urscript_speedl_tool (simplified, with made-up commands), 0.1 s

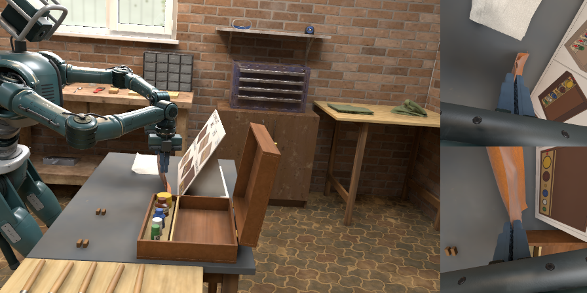R -160 485 1339, 0 100 0, 97 1 24, 2. L -209 486 1542, 0 100 1, 97 0 23, 2. Base. Camera 1404, 2 28 96, 100 -7 0

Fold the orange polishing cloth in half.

right: speedl(in_tool([-0.001, -0.114, 0.125, 0.00, 0.00, 0.00]), a=5)
right: rq_move(255)
left: speedl(in_tool([-0.003, -0.112, 0.124, 0.00, 0.00, 0.00]), a=5)
left: rq_move(255)
set_base([0.000, 0.000, 0.00])
